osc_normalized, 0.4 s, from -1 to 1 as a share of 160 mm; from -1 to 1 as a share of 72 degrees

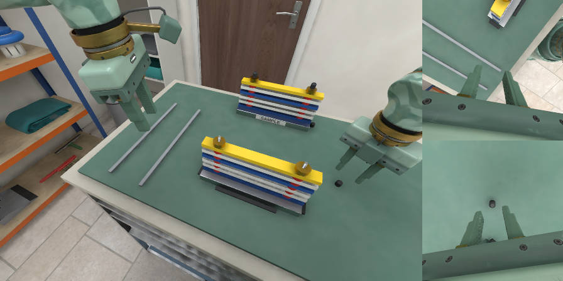R 453 -274 73, 1 0 -100, -71 -70 0, 34. L 420 169 211, 7 -11 -99, -99 -8 -6, 38. Base. Head 8 46. Camera 175 11 424, 68 10 -73, 14 -99 0

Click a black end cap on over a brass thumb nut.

[0.003, 0.000, -0.028, 0.000, 0.000, 0.000, 0.38, 0.000, 0.000, 0.000, 0.000, 0.000, 0.000, 0.32, 0.000, 0.000, 0.000, 0.000, 0.000]
